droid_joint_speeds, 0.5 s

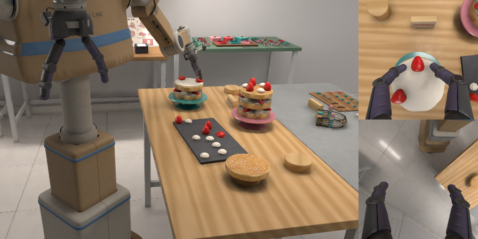R joints 128 32 -109 107 -84 31 71, 366 -249 1301, 0 0 -100, 0 100 0, 126, tips 0 -74 146, 0 74 147. L joints 5 38 116 66 17 -88 10, -32 792 1020, 25 30 -92, 77 -64 0, 50, tips 0 34 147, 0 -33 147. Torso joints 733. Base. Camera 941 -661 1522, -55 73 -40, 79 61 3

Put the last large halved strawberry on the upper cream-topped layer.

[0.00, 0.00, 0.00, 0.00, 0.00, 0.00, 0.00, 0.00, 0.000, 0.000, 0.000, 0.000, 0.000, 0.000, 0.19, -0.46, -0.48, 0.89, 0.07, -0.50, 0.04, 0.60, 0.000, 0.000, 0.000, 0.000, 0.000, 0.000, 0.000, 0.000, 0.000, 0.000]
